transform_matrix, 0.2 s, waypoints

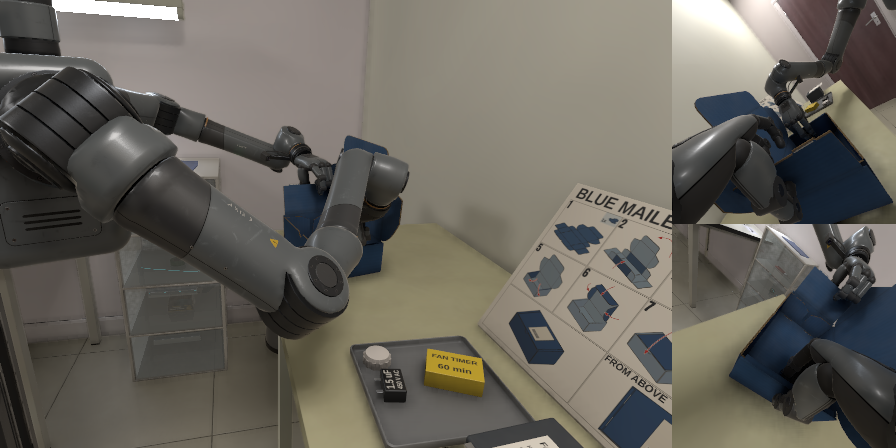R 564 -32 47, -1 -7 -100, 15 99 -7, 5, tips 17 34 123, 24 54 124, 6 57 123, -14 42 56. L 600 184 124, 3 -47 -88, -7 88 -47, 30, tips 17 -14 108, 27 -78 109, 6 -44 75, -13 -41 67. Base. Camera 74 -711 407, 52 79 -32, 84 -53 4
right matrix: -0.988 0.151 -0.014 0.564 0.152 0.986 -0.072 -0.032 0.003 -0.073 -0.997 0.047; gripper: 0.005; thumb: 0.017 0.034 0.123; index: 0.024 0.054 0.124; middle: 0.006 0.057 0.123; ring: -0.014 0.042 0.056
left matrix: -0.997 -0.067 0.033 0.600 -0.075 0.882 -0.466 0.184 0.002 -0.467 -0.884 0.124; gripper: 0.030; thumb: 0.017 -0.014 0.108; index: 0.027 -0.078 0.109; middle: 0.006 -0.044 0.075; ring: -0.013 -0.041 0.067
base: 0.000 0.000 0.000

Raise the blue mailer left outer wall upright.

right matrix: -0.989 0.150 -0.017 0.564 0.151 0.986 -0.074 -0.032 0.005 -0.075 -0.997 0.043; gripper: 0.000; thumb: 0.015 0.049 0.117; index: 0.023 0.045 0.121; middle: 0.006 0.056 0.122; ring: -0.013 0.042 0.057
left matrix: -0.997 -0.066 0.035 0.599 -0.075 0.887 -0.455 0.157 -0.001 -0.456 -0.890 0.120; gripper: 0.018; thumb: 0.018 -0.016 0.108; middle: 0.006 -0.044 0.074
